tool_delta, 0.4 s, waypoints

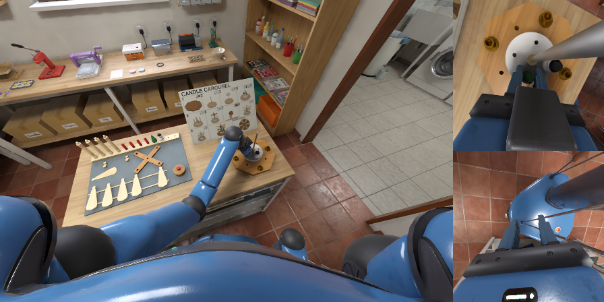R 217 801 -25, -2 94 -34, -80 -22 -56, 40. L 114 655 460, 38 89 26, 53 2 -85, 26. Base. Camera 1498, 0 82 58, 100 0 0

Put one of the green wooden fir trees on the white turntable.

R500500500 L505518502521499459474 B500500500
